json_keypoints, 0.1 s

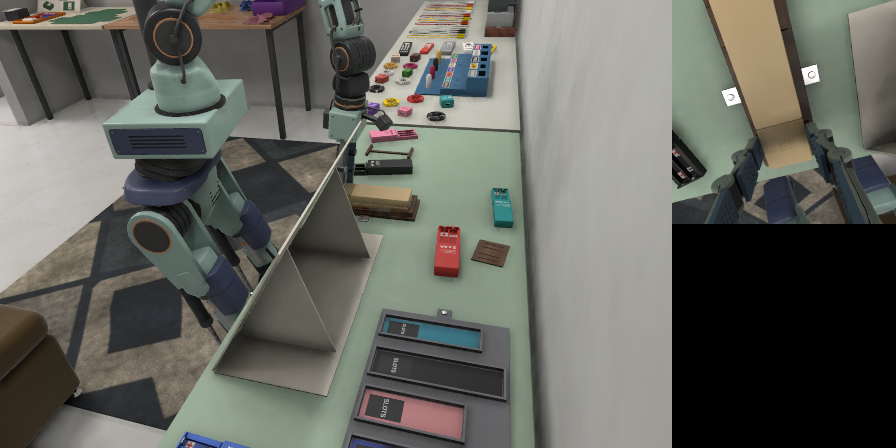R 353 -12 60, -11 2 -99, -17 -98 0, 53. Base. Camera 472 -951 588, -13 82 -56, 99 11 -6
{"arm": {"points": [366.6, -14.2, 179.4, 359.4, 24.0, 60.2, 346.7, -47.7, 60.1]}, "base": [0.0, 0.0, 0.000]}

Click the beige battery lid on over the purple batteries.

{"arm": {"points": [366.4, -14.2, 179.4, 360.7, 31.6, 60.2, 345.4, -55.2, 60.1]}, "base": [-0.1, 0.1, 0.000]}
